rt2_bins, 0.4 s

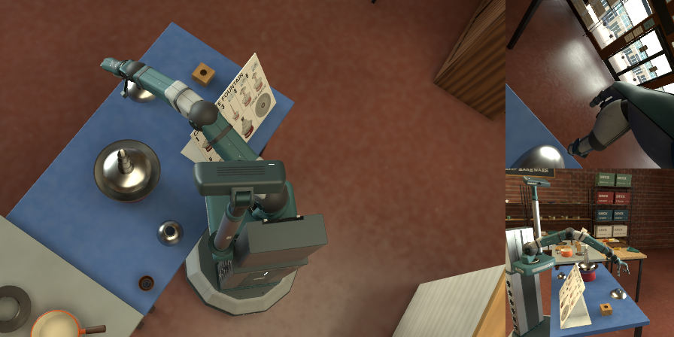R 665 484 154, 23 -6 -97, 60 79 10, 53, tips 15 0 125, 15 94 126, 6 43 74. Base. Camera -352 352 2131, 28 -17 -95, -14 -98 13

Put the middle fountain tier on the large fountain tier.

0 127 113 117 162 147 88 113 128 128 128 128 128 128 128 128 128 128 128 128
